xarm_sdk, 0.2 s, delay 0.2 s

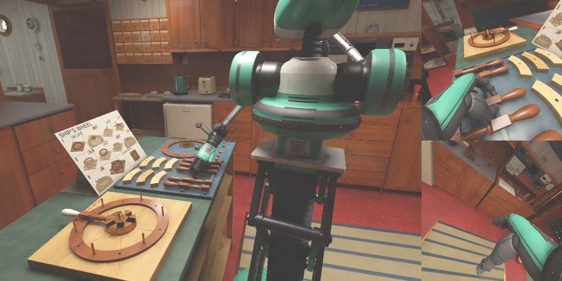R 596 14 471, 0 0 -100, 100 0 0, 96, tips 15 -12 123, 21 106 124, 4 106 125, -13 107 122, -28 104 102. L 52 462 36, -10 46 -88, 98 20 0, 18, tips 15 -29 124, 24 -62 125, 6 -63 125, -10 -41 66, -22 -39 60. Base. Camera -876 -70 558, 85 40 -34, 42 -91 -2
right.set_servo_cartesian([595.9, 13.7, 471.0, -179.8, 0.0, 90.0])
right.set_gripper_position(850)
right.move_thumb(14.9, -12.0, 123.1)
right.move_index(21.1, 105.6, 124.2)
right.move_middle(3.9, 106.3, 125.3)
right.move_ring(-12.6, 106.7, 121.6)
right.move_little(-28.2, 104.4, 102.2)
left.set_servo_cartesian([52.1, 462.0, 35.8, 180.0, -28.1, 101.8])
left.set_gripper_position(163)
left.move_thumb(14.9, -29.1, 124.1)
left.move_index(23.6, -62.2, 125.3)
left.move_middle(6.2, -62.9, 125.4)
left.move_ring(-10.0, -40.5, 65.6)
left.move_little(-21.6, -38.7, 59.5)
base.move(0.0, 0.0, 0.0)

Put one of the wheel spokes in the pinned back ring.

right.set_servo_cartesian([595.8, 13.8, 471.1, -179.8, 0.0, 90.0])
left.set_servo_cartesian([52.1, 461.9, 36.0, 180.0, -28.1, 101.8])
left.set_gripper_position(19)
left.move_thumb(15.8, -36.9, 122.4)
left.move_index(23.6, -57.6, 124.4)
left.move_middle(6.3, -58.3, 123.8)
left.move_ring(-10.1, -40.8, 65.0)
left.move_little(-21.2, -39.2, 59.2)
